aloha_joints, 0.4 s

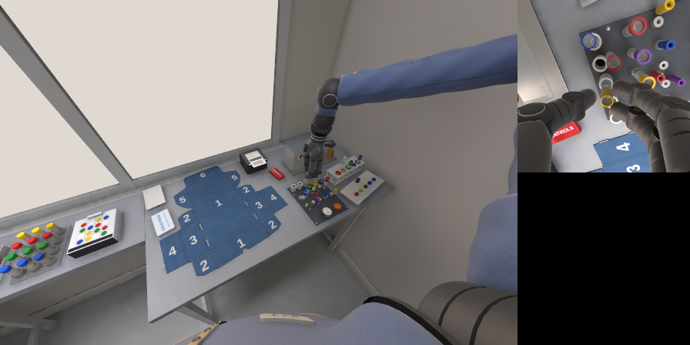R joints 117 50 -127 116 -68 8 -26, 677 -331 101, 0 0 -100, -100 3 0, 18, tips 0 -21 177, 15 20 178, -15 20 178. Torso joints 750. Base. Camera 137 -19 668, 70 -10 -71, -14 -99 0
[2.045, 0.867, -2.218, 2.033, -1.194, 0.142, -0.449, 0.12, 0.000, -0.021, 0.177, 0.015, 0.020, 0.178, -0.015, 0.020, 0.178, 0.750, 0.000, 0.000, 0.000]

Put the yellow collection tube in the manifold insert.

[2.044, 0.868, -2.218, 2.033, -1.192, 0.141, -0.449, 0.05, 0.000, -0.015, 0.177, 0.015, 0.015, 0.178, -0.015, 0.015, 0.178, 0.749, 0.000, 0.000, 0.000]
